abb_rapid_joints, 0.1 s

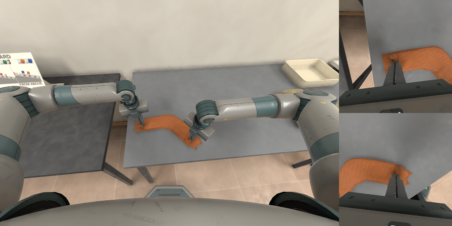R joints 65 37 -96 129 -123 83 -40, 428 -120 823, 7 6 -100, -71 -69 -9, 3. L joints 68 40 -92 113 68 -77 87, 518 156 824, 2 -9 -100, 21 -97 9, 3. Torso joints 757. Base. Head 0 54. Camera 128 0 1471, 58 0 -82, 0 -100 0
T_ROB_R: MoveAbsJ [65.5,37.0,-96.2,128.7,-123.1,83.2,-40.1], vmax, fine, tool0;
T_ROB_R: g_MoveTo 3.2;
T_ROB_L: MoveAbsJ [68.3,40.1,-92.0,113.3,68.1,-77.0,87.0], vmax, fine, tool0;
T_ROB_L: g_MoveTo 3.5;
Set_torso [756.7];
Set_base [0.0,0.0,0.0];
Set_head [-0.1,54.5];

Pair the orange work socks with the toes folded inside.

T_ROB_R: MoveAbsJ [65.7,36.4,-96.3,128.4,-122.3,83.7,-40.3], vmax, fine, tool0;
T_ROB_R: g_MoveTo 0.8;
T_ROB_L: MoveAbsJ [68.3,39.9,-92.2,113.4,67.9,-77.5,87.3], vmax, fine, tool0;
T_ROB_L: g_MoveTo 2.9;
Set_base [0.0,0.1,0.0];
Set_head [0.0,54.3];
